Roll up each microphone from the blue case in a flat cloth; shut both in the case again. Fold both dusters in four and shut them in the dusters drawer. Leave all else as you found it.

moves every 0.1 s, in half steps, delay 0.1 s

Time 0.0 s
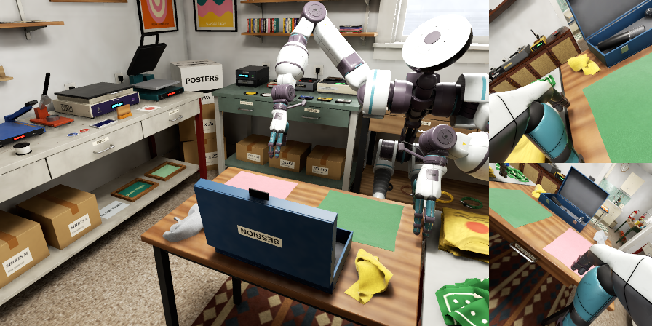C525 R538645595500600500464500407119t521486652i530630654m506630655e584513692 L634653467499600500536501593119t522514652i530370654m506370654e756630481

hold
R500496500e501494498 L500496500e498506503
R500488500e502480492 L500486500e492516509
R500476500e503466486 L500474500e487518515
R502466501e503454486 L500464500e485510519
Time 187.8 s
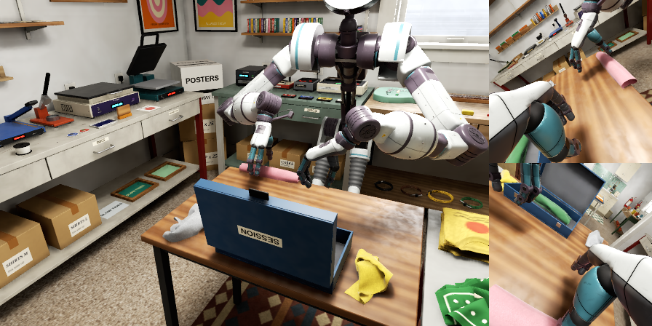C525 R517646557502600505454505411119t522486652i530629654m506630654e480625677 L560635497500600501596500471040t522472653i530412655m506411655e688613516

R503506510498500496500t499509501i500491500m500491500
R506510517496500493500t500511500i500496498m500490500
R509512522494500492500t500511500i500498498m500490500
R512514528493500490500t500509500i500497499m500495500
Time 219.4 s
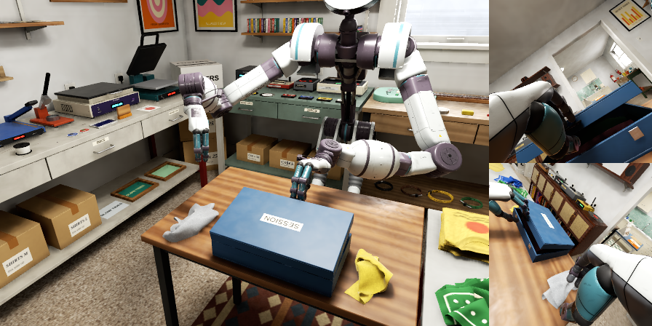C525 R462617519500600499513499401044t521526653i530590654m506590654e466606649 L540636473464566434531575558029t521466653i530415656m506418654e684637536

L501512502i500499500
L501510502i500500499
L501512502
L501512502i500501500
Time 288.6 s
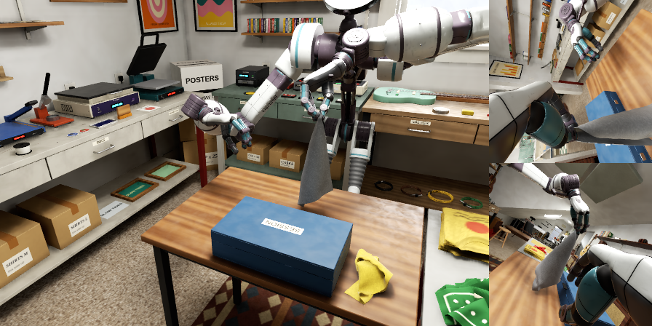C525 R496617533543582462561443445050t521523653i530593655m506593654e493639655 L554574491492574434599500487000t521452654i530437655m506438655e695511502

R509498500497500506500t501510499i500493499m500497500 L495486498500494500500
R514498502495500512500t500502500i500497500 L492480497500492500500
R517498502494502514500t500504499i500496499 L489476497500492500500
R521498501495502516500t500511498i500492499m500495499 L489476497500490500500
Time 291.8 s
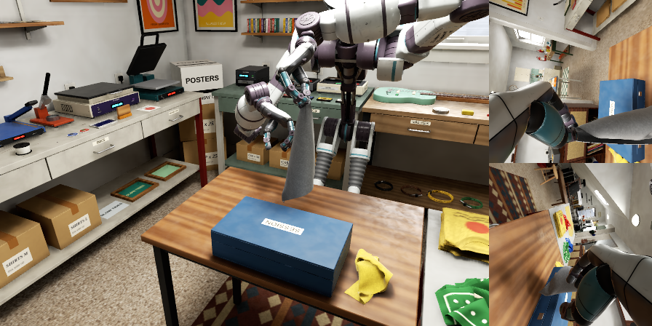C525 R530615530478566428590486460040t522528653i530588654m506588654e503646665 L542562488531574441588500547000t521452654i530437655m506438655e658497504

R542502490486494512500e523514501 L492498497500488500500
R540500491488494511500e524514499 L492496497498488501500
R540500491488496511500 L490496498500488500500
R540502491488496511500 L490498498499486498500
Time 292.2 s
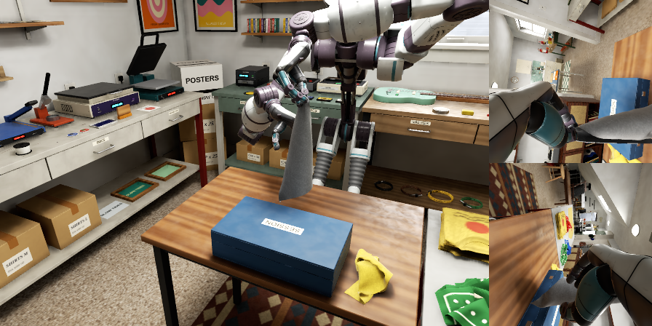C525 R538615527475557422593490464040t522528653i530588654m506588654e507649665 L541561487536574444584500554000t521452654i530437655m506438655e654496504

R541502488486496512500 L490498498499488498500
R539502489486494512500 L492498497500488500500e475490508
R539502489488496511500 L492496497500488500500
R538500491488496511500 L492494497498488501500
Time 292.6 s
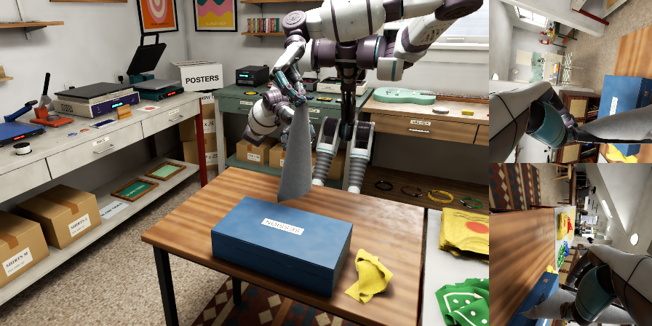C525 R545615525474547416594495467040t522528653i530588654m506588654e512652665 L539561487541574447579500561000t521452654i530437655m506438655e648495505

R537500492488496511500e524514499 L492498497500490500500
R532502492489496510500e521512498 L492500497500490500500
R523502493492496506500e514508497 L495498498
R513500495e506502499 L497496499500496500500
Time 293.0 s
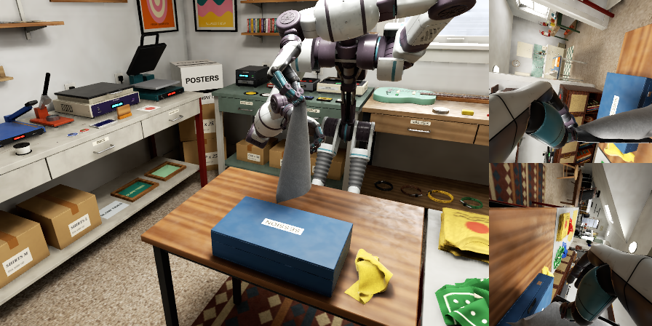C525 R552615523472539412595499469040t522528653i530588654m506588654e517654664 L538561486545574450574500567000t521452654i530437655m506438655e644495507

R506500499498498501500 L498498501500498500500
hold
hold
hold
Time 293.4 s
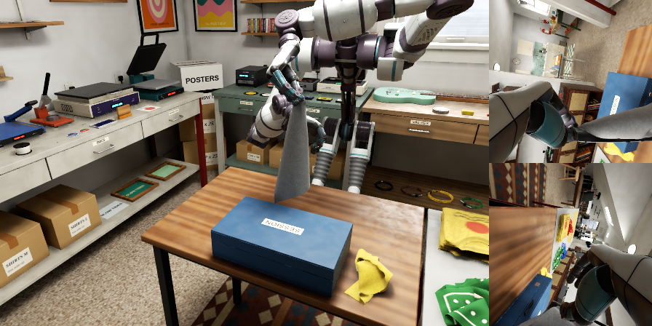C525 R554614522473538411596499471040t522528653i530588654m506588654e517655664 L537560486545574451573500568000t521452654i530437655m506438655e642494507

hold
hold
hold
hold
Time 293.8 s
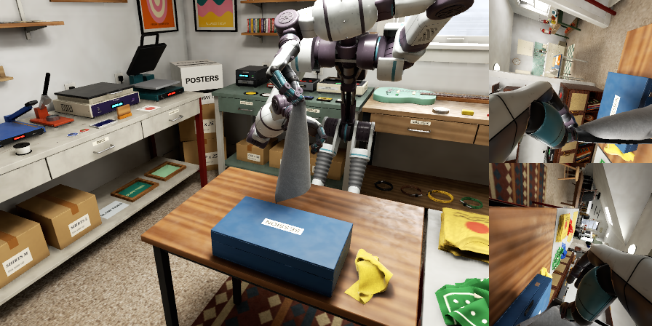C525 R554614522473538411596499471040t522528653i530588654m506588654e517655664 L537560486545574451574500568000t521452654i530437655m506438655e642494507

hold
hold
hold
hold
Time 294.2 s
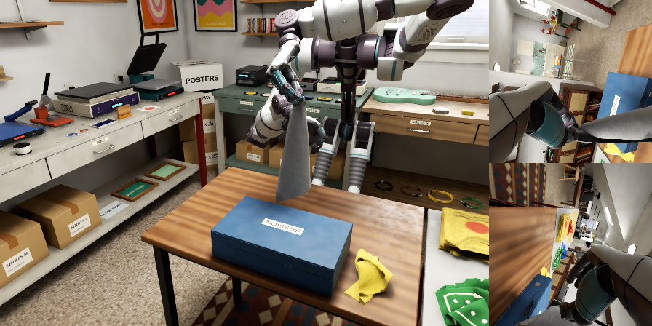C525 R554614522473538411596499471040t522528653i530588654m506588654e517655664 L537560486545574451574500568000t521452654i530437655m506438655e642494507

hold
hold
hold
hold
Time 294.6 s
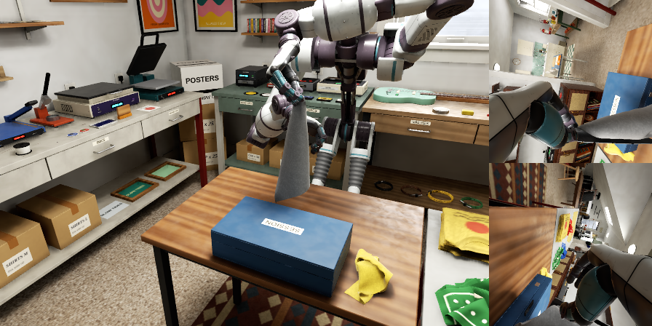C525 R554614522473538411596499471040t522528653i530588654m506588654e517655664 L537560486545574451574500568000t521452654i530437655m506438655e642494507

hold
hold
hold
hold
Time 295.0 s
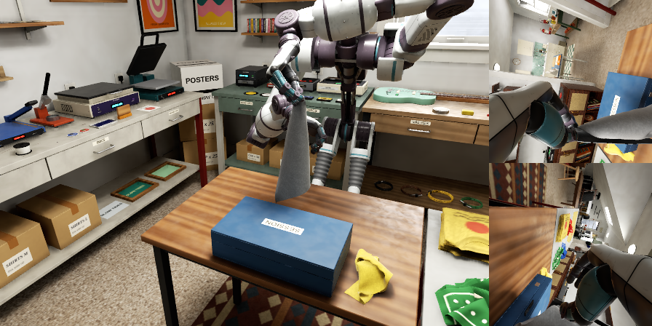C525 R554614522473538411596499471040t522528653i530588654m506588654e517655664 L537560486545574451574500568000t521452654i530437655m506438655e642494507

hold
hold
hold
hold
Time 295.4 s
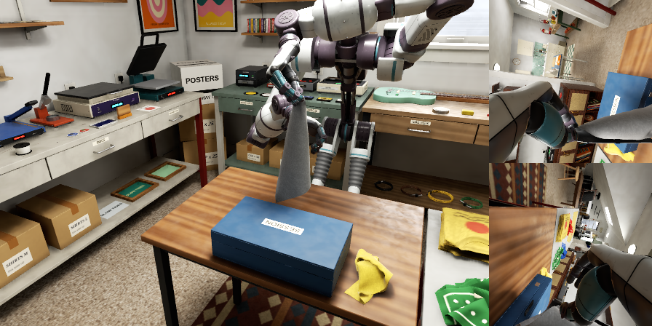C525 R554614522473538411596499471040t522528653i530588654m506588654e517655664 L537560486545574451574500568000t521452654i530437655m506438655e642494507

hold
hold
hold
hold
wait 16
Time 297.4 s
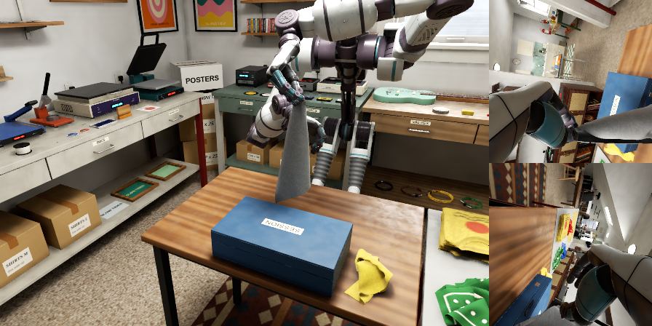C525 R554614522473538411596499471040t522528653i530588654m506588654e517655664 L537560486545574451574500568000t521452654i530437655m506438655e642494507

hold
hold
hold
hold
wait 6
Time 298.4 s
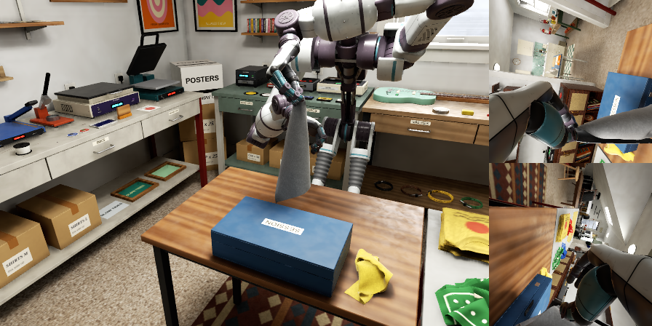C525 R554614522473538411596499471040t522528653i530588654m506588654e517655664 L537560486545574451574500568000t521452654i530437655m506438655e642494507

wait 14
R500500496t500501500i500499500m500499500
R500500491t500504500i500496500m500495500
R501500484498496501500
R502502479498494501500t500503500i500497500
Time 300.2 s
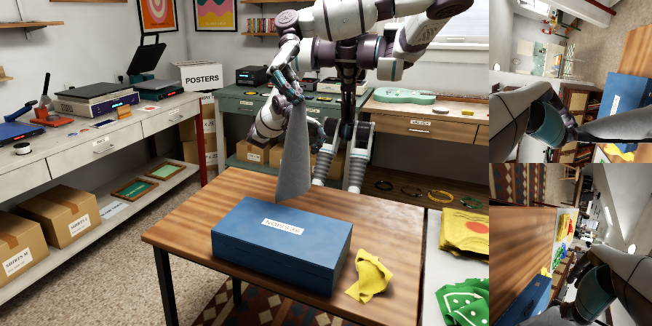C525 R554614522473538411596499471037t522529653i530586654m506587654e517655663 L537560486545574451574500568000t521452654i530437655m506438655e642494507

R503504471498492501500i500499500m500499500
R503504467498492501500t500508498i500495499m500498499
R502502465498492501500t499501500i500499500m500499500
R502502465498492501500t500503500i500498500m500499500e489494470
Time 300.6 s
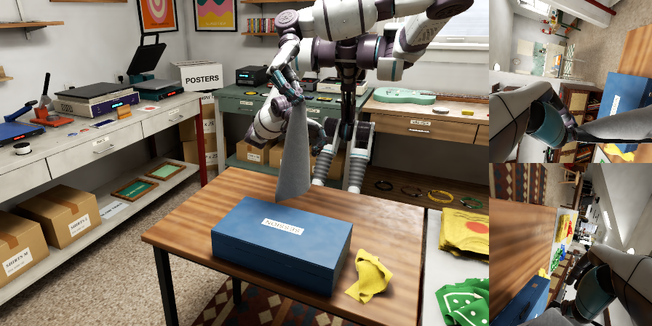C525 R554615516477536410597500475029t522533652i530583654m506583654e514653659 L537560486545574451574500568000t521452654i530437655m506438655e642494507

R502502465498492501500t501508499i500494499m500496500e491494469
R504504464498492501500t500498500i500501500m500501500e490492472
R500504464498492501500t499495501e488490472
R499506467498494501500i500505501e490492476
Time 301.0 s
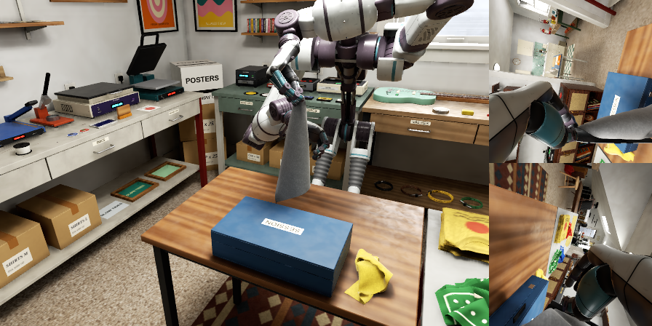C525 R555615509482535408598500480020t522539652i530578654m506581654e512652653 L537560486545574451574500568000t521452654i530437655m506438655e642494507

R496508471t500498501e493496479
R496508475500498500500e496496484
R495504482e498498488
R494502489
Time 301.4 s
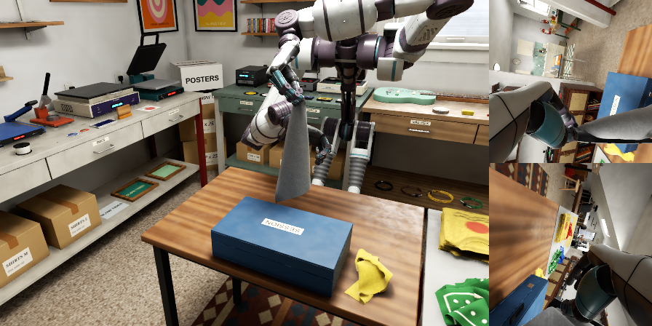C525 R555617503484534407599500483030t521533653i530583654m506583654e511651648 L537560486545574451574500568000t521452654i530437655m506438655e642494507

R497502495
hold
hold
hold
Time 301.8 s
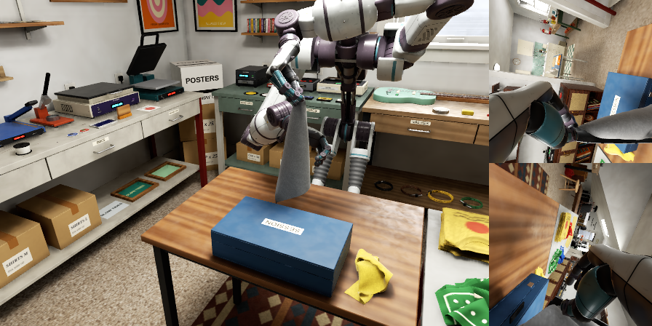C525 R554617501484534407599500484030t521533653i530583654m506583654e511650647 L537560486545574451574500568000t521452654i530437655m506438655e642494507

hold
hold
hold
hold
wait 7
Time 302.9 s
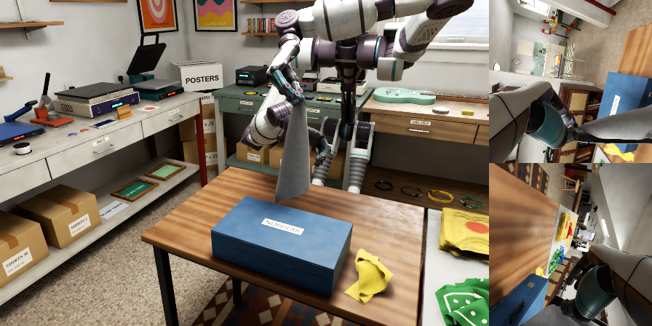C525 R554617501484534407599500484030t521533653i530583654m506583654e511650647 L537560486545574451574500568000t521452654i530437655m506438655e642494507

hold
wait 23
R500502496
R498504492
R498506488
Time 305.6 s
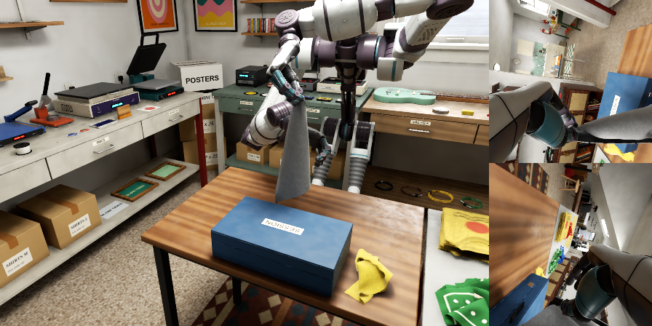C525 R554617501484534407599500484030t521533653i530583654m506583654e511650647 L537560486545574451574500568000t521452654i530437655m506438655e642494507

R496508484
R497508481
R498506483
R499504485
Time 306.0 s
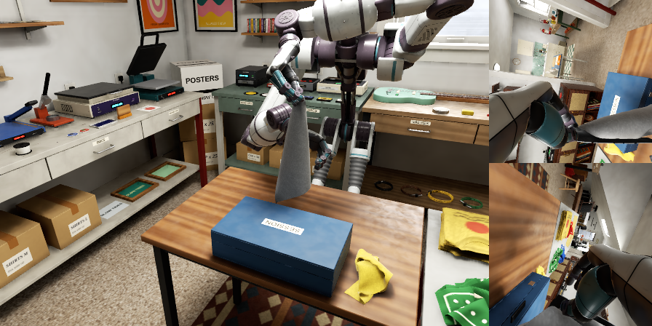C525 R554619498484534407599500484030t521533653i530583654m506583654e511650645 L537560486545574451574500568000t521452654i530437655m506438655e642494507

R499504489
R499502494
R499502498
R500500500497500499500
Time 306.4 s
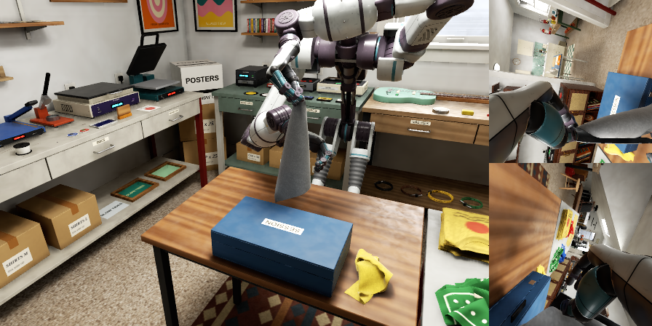C525 R553619496484534407599500484030t521533653i530583654m506583654e511650644 L537560486545574451574500568000t521452654i530437655m506438655e642494507

hold
hold
hold
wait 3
R497500499503498501500t500503500i500499500m500499500
